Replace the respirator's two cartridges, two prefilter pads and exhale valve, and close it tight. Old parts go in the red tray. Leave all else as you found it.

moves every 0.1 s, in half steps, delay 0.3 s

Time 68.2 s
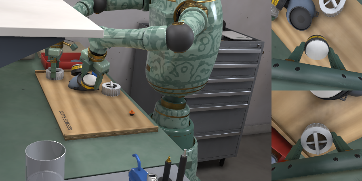C521 R422632633500600500506500400078e458556692 L467615581482589543576540449063e537552522

hold
hold
hold
hold
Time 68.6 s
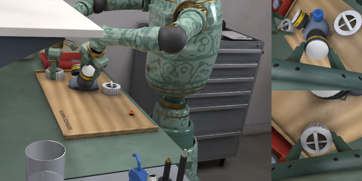C521 R422632633500600500506500400078e458556692 L465613593479582553574549454063e535553523

L495518519
L490534534500500502500
L492532532
L493520520
L498514511
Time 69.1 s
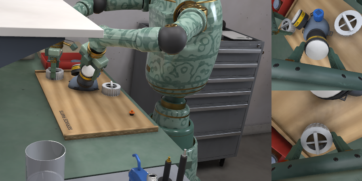C521 R422632633500600500506500400078e458556692 L464615595479582553574549454063e532555524

L498512509
hold
hold
L500502502
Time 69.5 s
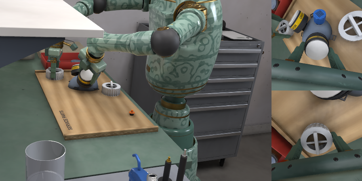C521 R422632633500600500506500400078e458556692 L463620599478582553574550454063e529557525

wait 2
L499510506
L496516513
L495520515
L495522515
L497522515
